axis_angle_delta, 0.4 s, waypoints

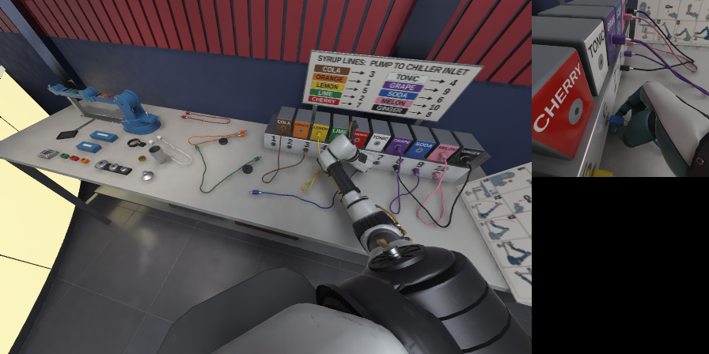R 411 -661 39, 38 -44 -81, -75 -66 0, 2, tips 13 34 123, 16 57 126, 7 46 62, -10 44 56, -22 42 51. Base. Head -25 48. Camera 75 -37 600, 58 -28 -76, -42 -91 1

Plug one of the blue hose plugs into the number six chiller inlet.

position: 0.7 -0.3 0.0; rotation: -0.08 -0.24 -0.97 2.1; gripper: 0.0; thumb: 0.7 3.3 -1.6; index: 0.8 -3.6 -2.1; middle: 0.0 0.0 -0.1; ring: 0.0 0.0 0.0; little: 0.1 -0.1 0.1
base: 0.0 0.0 0.0
head: 0.7 0.0
